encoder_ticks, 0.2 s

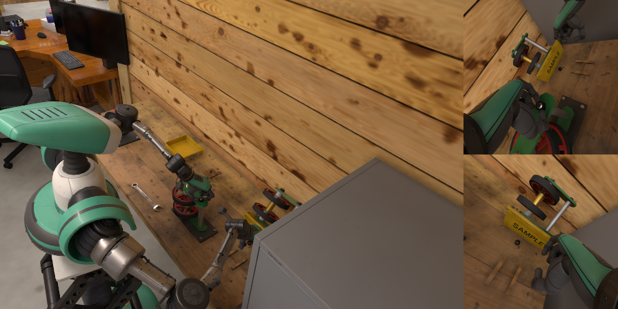R joints 59 57 -70 100 50 -54 39, 542 -220 122, -2 1 -100, 98 18 -2, 17, tips 17 25 107, 17 69 108, 6 44 74, -10 40 66, -21 39 60. L joints 84 41 -96 117 46 -63 63, 450 27 174, -1 1 -100, -91 41 1, 7, tips 18 -31 106, 18 -61 106, 7 -44 72, -10 -40 64, -21 -39 58. Torso joints 317. Base. Camera 6 -877 1218, 42 67 -62, 87 -49 7
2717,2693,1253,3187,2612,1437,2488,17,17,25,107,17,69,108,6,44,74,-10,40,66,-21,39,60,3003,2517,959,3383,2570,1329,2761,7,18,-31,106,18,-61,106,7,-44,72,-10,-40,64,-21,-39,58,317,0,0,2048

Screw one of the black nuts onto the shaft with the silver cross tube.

2716,2694,1253,3188,2612,1438,2488,17,17,24,107,17,70,108,7,44,74,-10,40,66,-21,39,60,3055,2550,912,3336,2771,1515,2398,0,18,-36,103,19,-54,103,7,-44,69,-10,-40,61,-21,-39,56,316,0,0,2048
